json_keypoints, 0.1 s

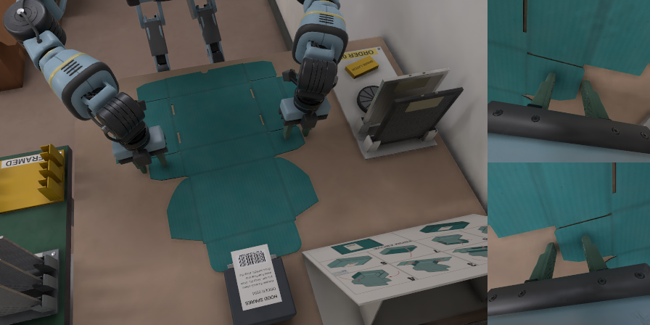R 658 -205 15, 2 9 -100, 6 99 9, 42. L 677 170 15, 0 -8 -100, 5 99 -8, 42. Base. Camera 1147 -126 799, -47 15 -87, 31 95 0
{"right": {"points": [656.5, -215.9, 134.5, 656.7, -235.5, 12.1, 660.2, -173.7, 18.0]}, "left": {"points": [677.6, 180.6, 134.2, 678.7, 201.5, 12.0, 675.4, 139.5, 17.3]}, "base": [0.0, 0.0, 0.000]}

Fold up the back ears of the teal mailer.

{"right": {"points": [657.1, -207.7, 140.3, 657.3, -225.0, 17.6, 660.6, -163.9, 24.5]}, "left": {"points": [677.5, 172.5, 140.0, 678.3, 191.6, 17.6, 674.8, 130.0, 23.7]}, "base": [-0.1, 0.1, 0.000]}
